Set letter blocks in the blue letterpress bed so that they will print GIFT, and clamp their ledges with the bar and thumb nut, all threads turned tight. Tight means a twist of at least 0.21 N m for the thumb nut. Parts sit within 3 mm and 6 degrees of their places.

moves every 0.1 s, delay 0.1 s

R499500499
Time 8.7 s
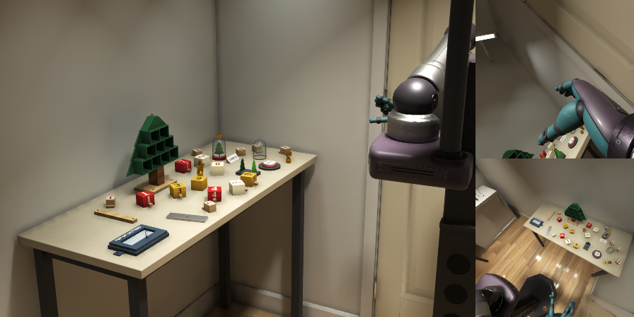C518 R610639804405485526530459586096t515488623i521606624m504606625r487607622l472604602e666576775

B503499500
B511498500
B521496500
R497500501 B532494500
B542492500
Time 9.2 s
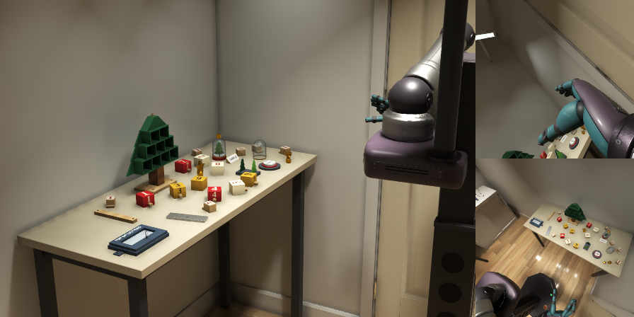C518 R605639807405485526530459586096t515488623i521606624m504606625r487607622l472604602e662576778

B550491500
B556489501
B561488501
B564488500
B565488500
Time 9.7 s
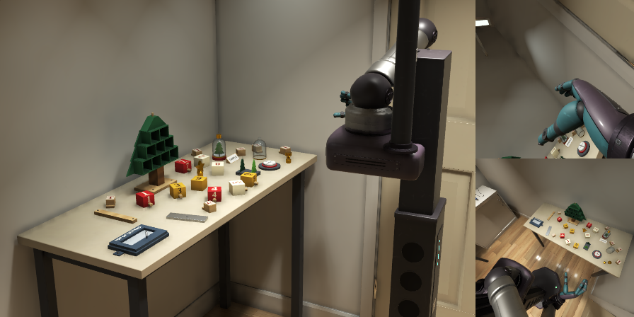C518 R580639824405485526530459586096t515488623i521606624m504606625r487607622l472604602e639576794

B565488500
B563488500
B559489500
B554490501
B547491501
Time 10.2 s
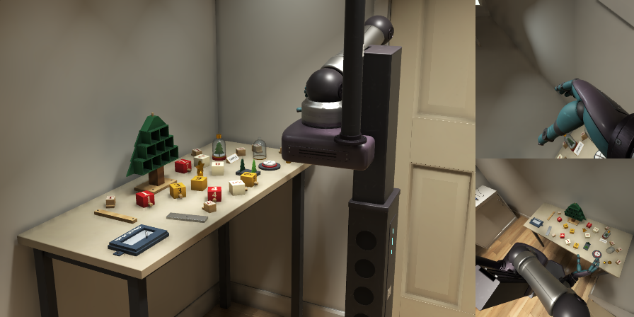C518 R551639844405485526530459586096t515488623i521606624m504606625r487607622l472604602e610575814

B538492500
B528494500
B518497500
hold
hold
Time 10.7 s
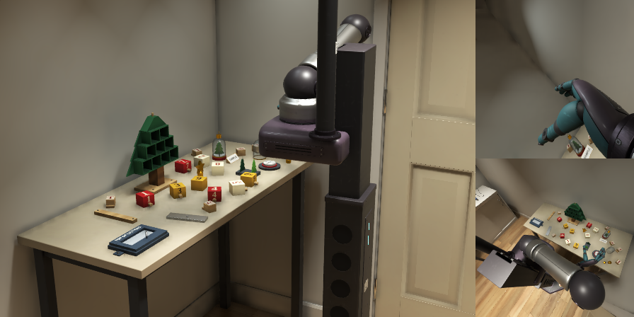C518 R537639854405485526530459586096t515488623i521606624m504606625r487607622l472604602e594576825

hold
hold
hold
hold
Ri499500500m500495500r500499500
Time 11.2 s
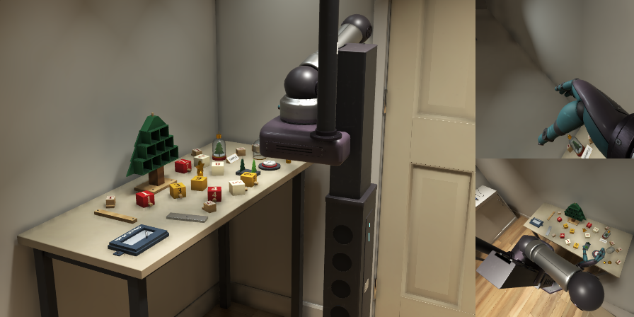C518 R538639853405485526530459586096t515488623i521606624m504606625r487607622l472604602e594576825

Ri497500500m500471496r500482501l500495503
Ri495500500m501446477r501452490l503467506
Ri495500500m502447460r502437461l507440489
Rm502468455r502455449l507442460
Rl502469454
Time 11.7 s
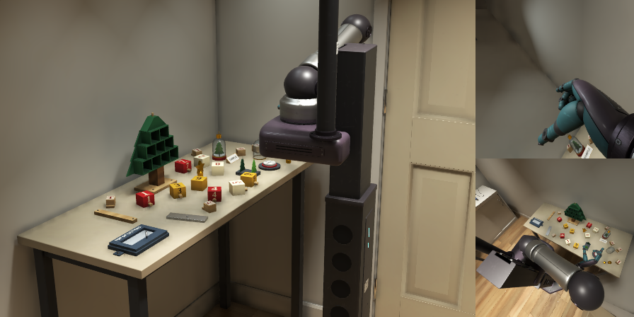C518 R537639853405485526530459586074t515488623i516605624m505549595r489547599l477556602e594576825

Rm500499489r501498480l501494469
Rm500499496l501501491
Rt500502501i500496501r500500495l501501496
R497499498498498497500t500512502i500483502
R493498497494496493500t500512501i500483501
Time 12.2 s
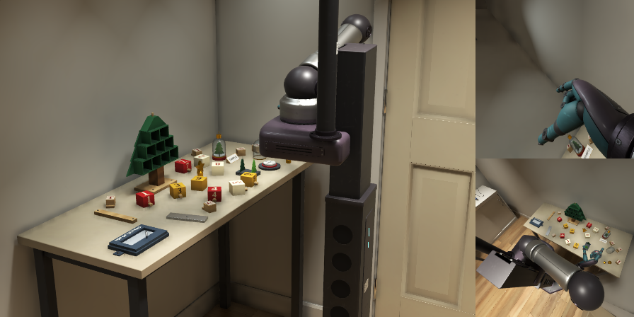C518 R537639853405485526530459586070t515489623i515603624m506544574r490540567l479539561e594576825

R486497494488491486500t500513500i500487500l500500499
R479496491481486479500t500508500i500489500
R472495488476482472500i500494500
R467496485473481468500t500503498i500494500
R463498482472481466500t500509500i500496500
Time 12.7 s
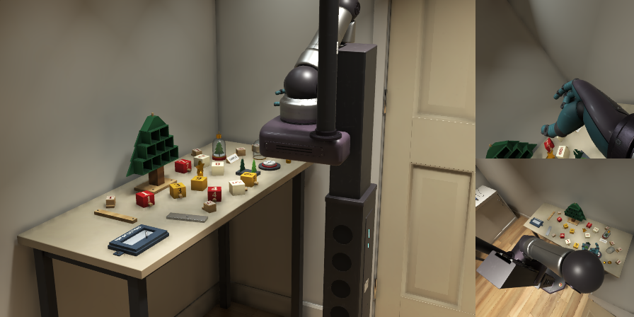C518 R530639850402515509505475597044t515504625i515582625m506543574r490540566l479539560e583558821

R461501479472482465500t500511500
R459505474473483464500t500507500i500491499m500500499r500500499
R458508470475484463500t500499500i500499500m500501500r501500500
R457512466477485463500t500504499i500495499m500501500r501500500
R455516463480487463500t500502500i500504501m500500501r500500501
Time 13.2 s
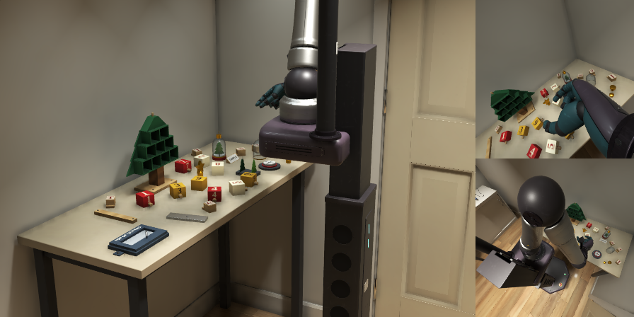C518 R513642838424557470477520595032t515512625i515575625m506544574r490540566l479539559e554530798

R455520459484488464500
R455523456489489466500
R456526454494490469500i500501500
R458529452498490473500
R461530453501491477500
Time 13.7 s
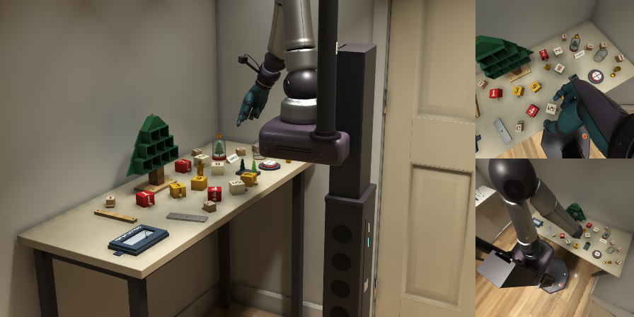C518 R497652818465577447479549585031t515515625i515578626m506544575r490540566l479539559e539524782

R466530455504491481500
R469529457506492485500
R472531457508492488500e449511486
R473533456509491490500e444515479
R474536455511490494500e439520472
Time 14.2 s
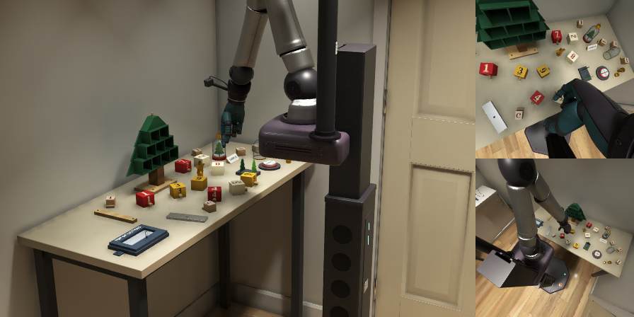C518 R484666800493587450481547586031t515515625i515578626m506544575r490540566l479539559e521526777

R475538455512489497500
R478540456514488501500
R482542460515486505500
R486543466515484510500
R490543472513483515500
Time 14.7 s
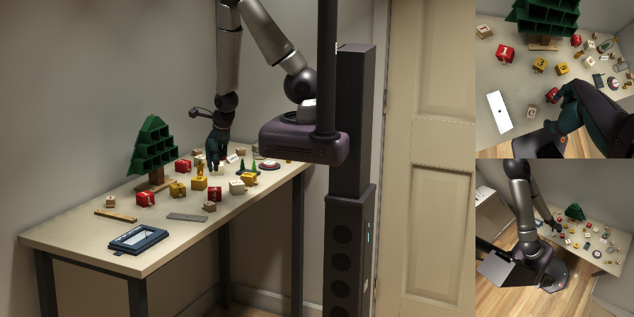C518 R475683783501595468466531589031t515515625i515578626m506544575r490540566l479539559e495537764

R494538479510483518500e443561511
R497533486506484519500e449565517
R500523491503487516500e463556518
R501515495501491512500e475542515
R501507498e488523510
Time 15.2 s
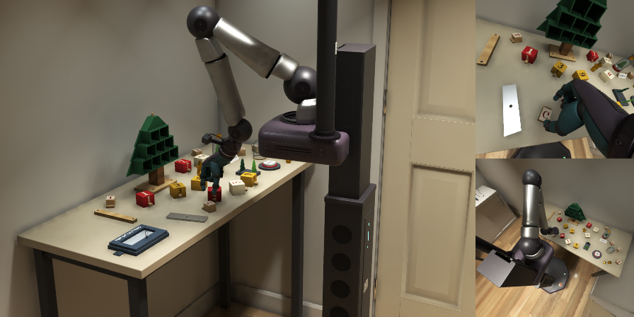C518 R472697776485596478442510581031t515515625i515578626m506544575r490540566l479539559e472561766

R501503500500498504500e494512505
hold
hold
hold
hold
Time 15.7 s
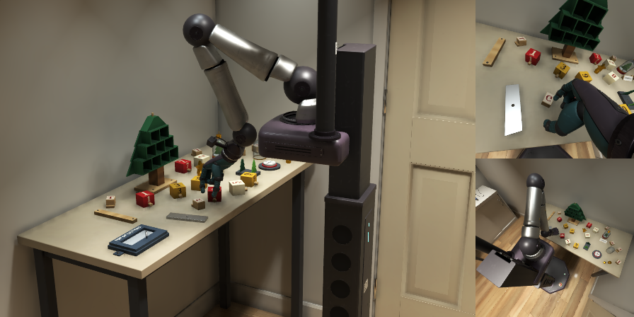C518 R472699776481595477439507579031t515515625i515578626m506544575r490540566l479539559e469567768

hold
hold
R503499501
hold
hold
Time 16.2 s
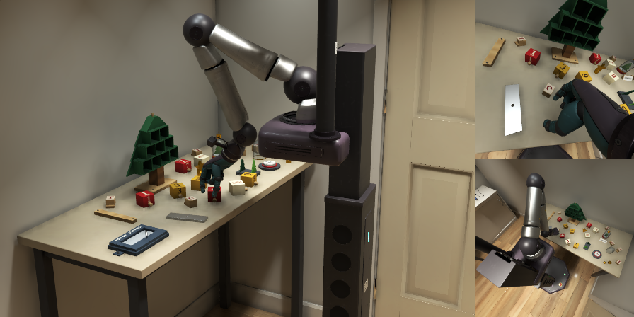C518 R472699776481595477439507579031t515515625i515578626m506544575r490540566l479539559e469567768

hold
R496501503
R489502507502501501500
R478504513506504502500
R471506518510506502500
R466509520511506503500
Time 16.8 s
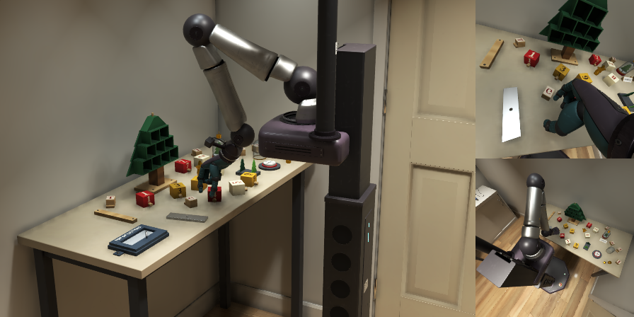C518 R469699778480596480440505580031t515515625i515578626m506544575r490540566l479539559e469567767

R467512520509505503500
R476517515506503502500
R488521508
R497518503
R501513501
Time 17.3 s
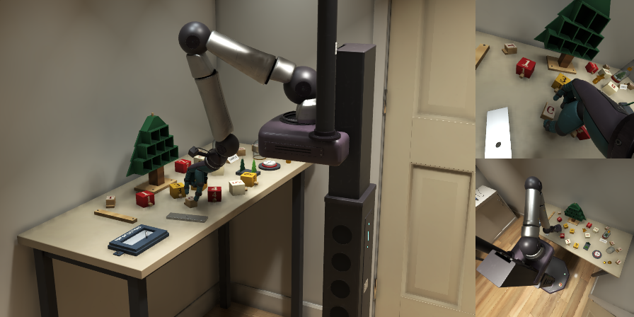C518 R456705785476597492445494583031t515515625i515578626m506544575r490540566l479539559e466573762

R501506500
hold
hold
hold
Rt500506500i500494500
Rt500512500i500487500
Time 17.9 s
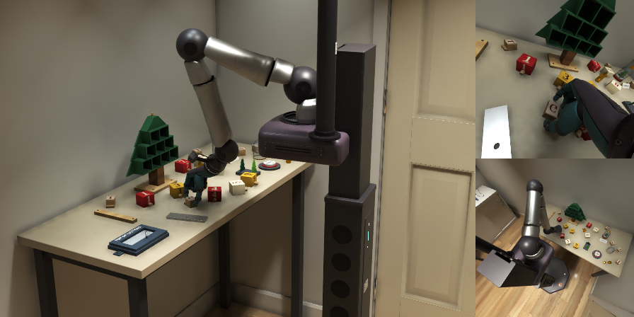C518 R456709785476597492445493583031t515515625i515578626m506544575r490540566l479539559e464577762

Rt500512500
Rt500502499i500497499
Rt500507498i501492498m500500498r500500498l500500499
Rt501514496i502486496m500500497r500500497l500500497
R501499501t501518496i502483496m500500497l501500497
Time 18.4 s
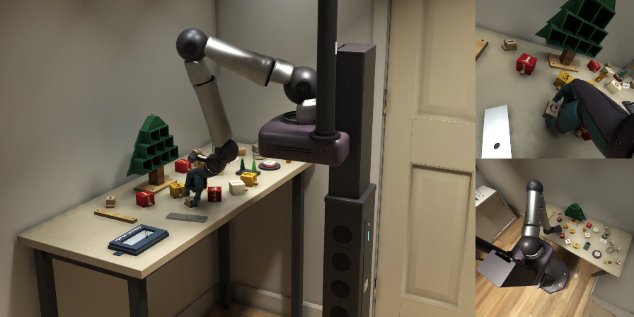C518 R456709785476597492445493583018t515523624i515569625m506544574r490540566l479539559e464577762

R501493501m500500497r500500497
R501485500m500500497r500500497l501501498
R500472498502496500500t502517496i502484495m500500497l501500498
R498462494504491500500m500500497r500500497l500500498
R493461483509480500500m500500497r500500497l500500498
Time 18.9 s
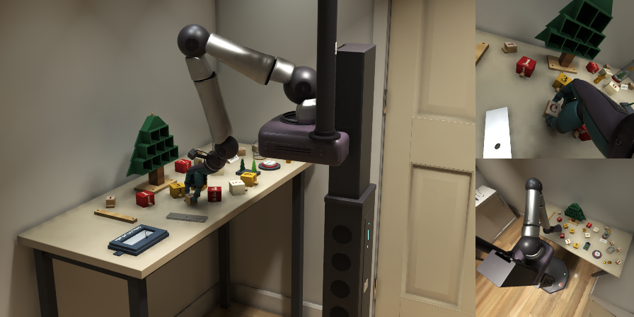C518 R456705785476597492445493583016t515525624i515568625m506544569r490540561l479540555e466573762

R487466472513469501500e514474468
R484475465515460501500m500500497r500501497l500501498e509487467
R483483465516456502500
R485490468515454502500
R488494471514453503500m500501498r499501499l500501499
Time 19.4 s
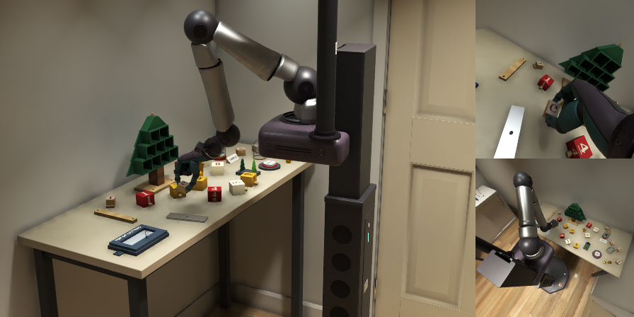C518 R451692774477597499415480549016t515525624i515568625m506544565r490541557l479541552e472563751

R489496474513453503500
R490497476513452504500
R491498478513452504500r500502499e497507495
R492498479512452503500e498506493
R492499480512452503500
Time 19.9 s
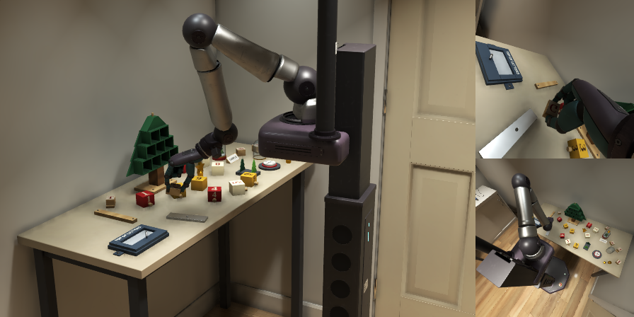C518 R446690763472596502406473480017t515524624i515568625m506545563r490542556l478542551e471565747

R492499480512452502500
R492499480513452501500
R492499480513452500500e504500483
R491499481514452498500e505500479
R491499481514452497500e505502475
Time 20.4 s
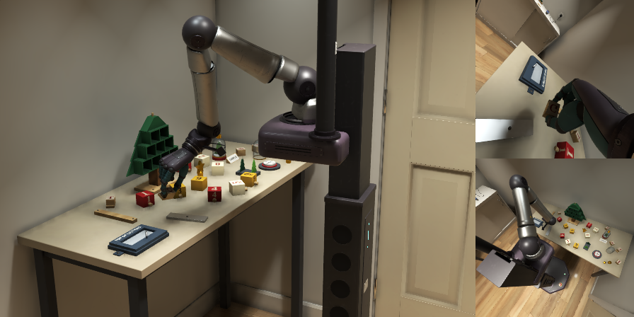C518 R441690754469595499443481420017t515524624i515568625m506545563r490543556l478542551e471566743

R490499480514452494500e505504473
R490499479514453492500e505508470
R489500478513453489500e503514468
R488500477513454487500e502520467
R487500476512454485500e499529468
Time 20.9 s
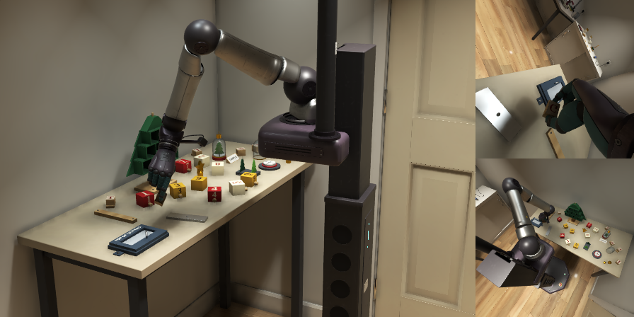C518 R437690745478598499507501400017t515524624i515568625m506545563r490543556l478542551e473568731

R486501473512455483500
R484502470511456480500
R481504466510458478500
R480508465508463478500
R481512465506469480500
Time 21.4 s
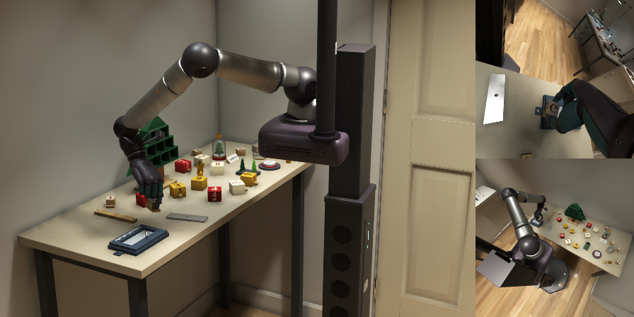C518 R431691733501600508567505426017t515524624i515568625m506545563r490543556l478542551e472583720

R486517472504477485500
R493523483502486491500
R498523493
R500518498
R501510500
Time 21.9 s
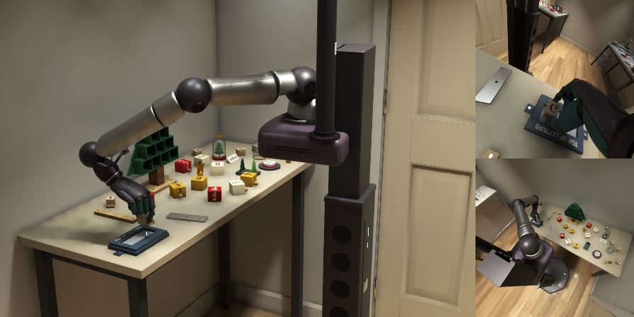C518 R426699723518597518587493451017t515524624i515568625m506545563r490543556l478542551e467607721

R501504500
hold
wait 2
R501500501
R502500502500500501500
R503502502
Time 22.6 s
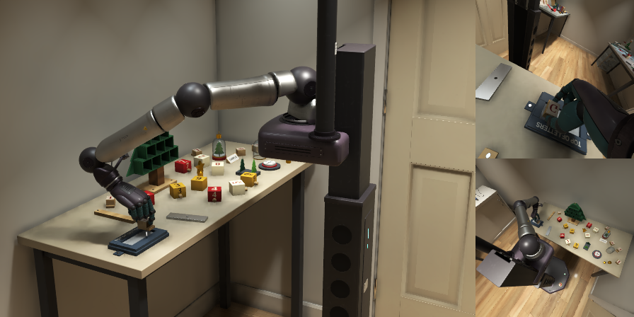C518 R426701723518597518587493451017t515524624i515568625m506545563r490543556l478542551e467609722

R503503502
R502505501
R501506501
R501507500
R501506500
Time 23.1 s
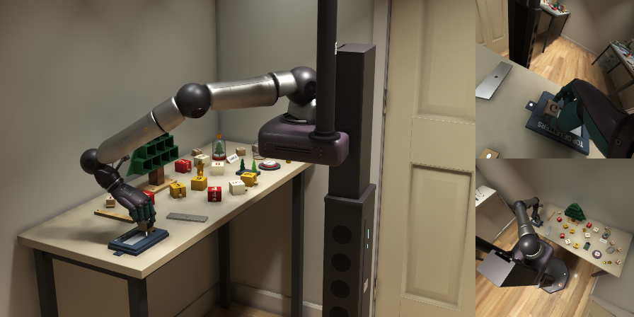C518 R427703724517597518587494451017t515524624i515568625m506545563r490543556l478542551e467610722

R501506500
R501506500
R502506501
R502504501
hold
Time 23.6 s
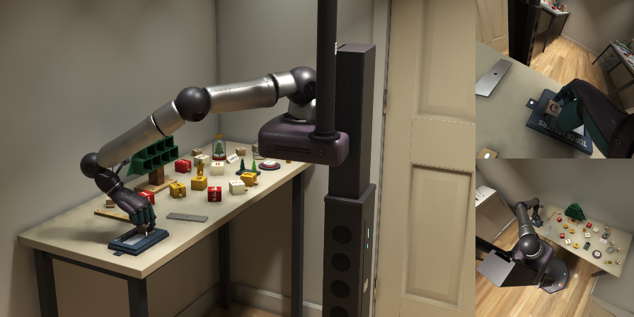C518 R426706724517597518587494451017t515525624i515568625m506545563r490543556l478542551e466613723

R502499500
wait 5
Rt501510498i501491498
Rt500501500i500499500
Rt500498500i500502500
Rt500496500i500504500
Rt500492500i500508500m500499502r500499502l500499501
